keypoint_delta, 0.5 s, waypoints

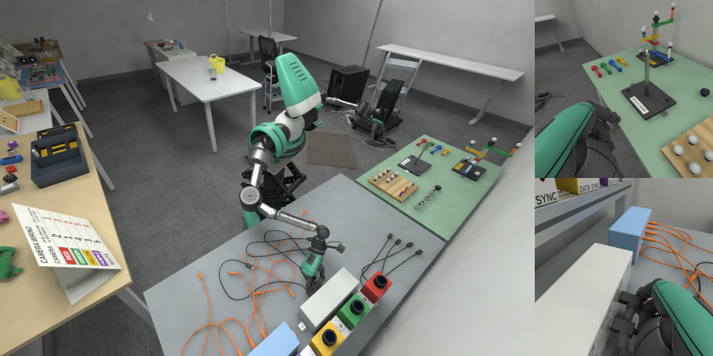R 223 926 367, 29 86 -41, -80 -1 -59, 6, tips 17 32 107, 18 60 109, 6 45 62, -10 43 56, -22 42 51. L 731 756 1233, 22 87 -44, -90 1 -44, 72, tips 15 12 123, 15 -106 124, 6 -43 75, -10 -40 66, -21 -39 60. Base. Camera 1748, 2 68 74, 100 -2 0

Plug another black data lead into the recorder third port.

R510500490496500496505501503t504522487i505479485m500499501r500500500l501499501 L501501499504499502496500498t500500500i500500500m500500500r500500501l500500500 B500500500
